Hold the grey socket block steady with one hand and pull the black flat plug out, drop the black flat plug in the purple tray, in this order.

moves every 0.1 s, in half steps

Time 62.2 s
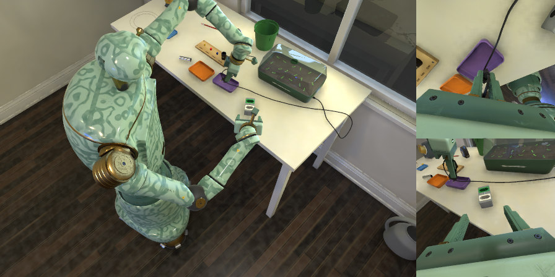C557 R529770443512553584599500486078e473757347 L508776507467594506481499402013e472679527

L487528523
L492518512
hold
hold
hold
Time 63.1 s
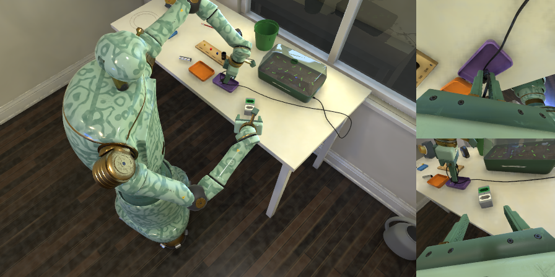C557 R529770443512553584599500486078e473757347 L507781509466594507482500402013e473683527

L499518499500500500522
hold
L499512501
hold
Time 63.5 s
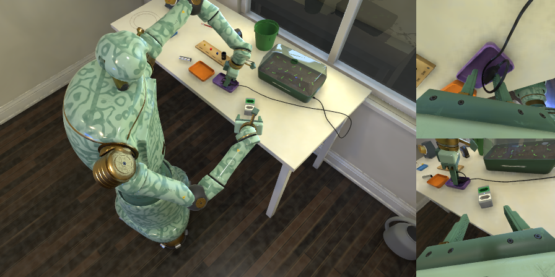C557 R529770443512553584599500486078e473757347 L507783509466594507482500402035e474684526

L499496499499500499500
hold
L500500500
hold
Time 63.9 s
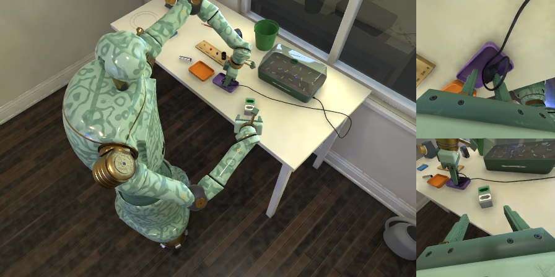C557 R529770443512553584599500486078e473757347 L507783509466594506482500402035e474684526

hold
hold
hold
hold
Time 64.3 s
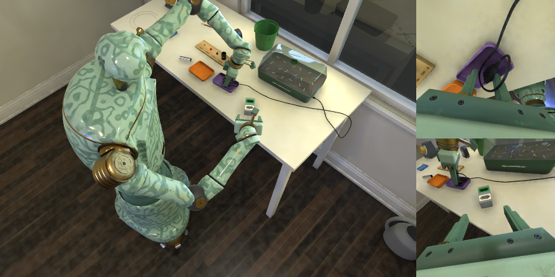C557 R529770443512553584599500486078e473757347 L507783509466594506482500402035e474684526

hold
hold
L500476500500500500520
L501450499e481476509
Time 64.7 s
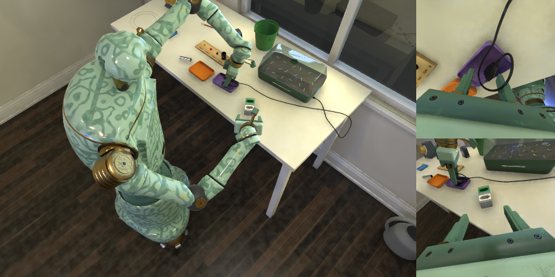C557 R529770443512553584599500486078e473757347 L507780509466594506482500402055e473683526

L496426496
L488416492
L474420487
L461436483
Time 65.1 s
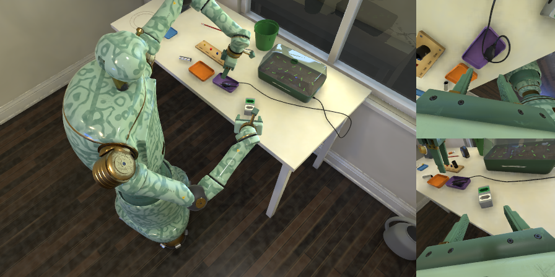C557 R529770443512553584599500486078e473757347 L504764507467594506482500402055e467674529

L463454484
L473470488
L486486495
L493496499
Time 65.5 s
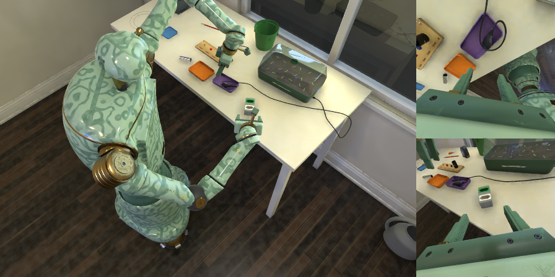C557 R529770443512553584599500486078e473757347 L499758505466594506482500402055e461670531

L497498500
hold
hold
hold
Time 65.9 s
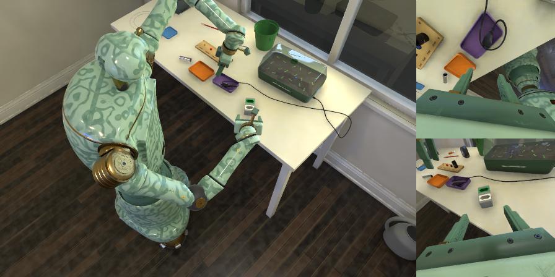C557 R529770443512553584599500486078e473757347 L499758505466594506482500402055e461670531

hold
hold
hold
hold
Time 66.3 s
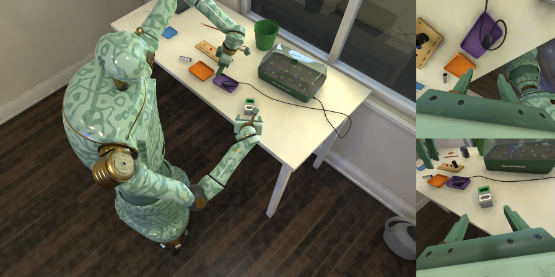C557 R529770443512553584599500486078e473757347 L499758505466594506482500402055e461670531

done
